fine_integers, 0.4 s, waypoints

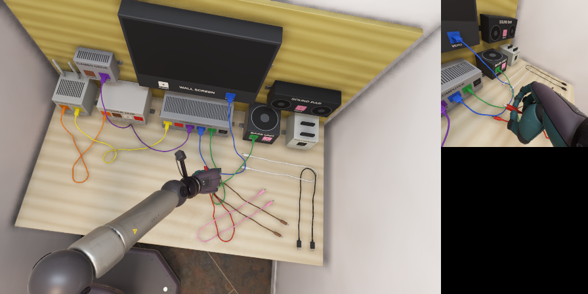R 556 -293 158, 38 10 -92, 25 -97 0, 0, tips 18 36 106, 20 56 108, 7 45 63, -10 43 56, -22 42 51. Base. Camera 310 -265 1158, 33 -6 -94, 12 -99 11
55635,-29277,15846,-30061,-3855,-6120,0,1792,3624,10614,1989,5611,10824,670,4502,6272,-1012,4326,5567,-2214,4219,5052,0,0,0

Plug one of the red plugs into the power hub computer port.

53210,-30554,30410,-29078,-3820,-8890,0,1825,4373,10254,2010,4792,10364,672,4501,6285,-1023,4348,5554,-2162,4179,5089,10,5,0
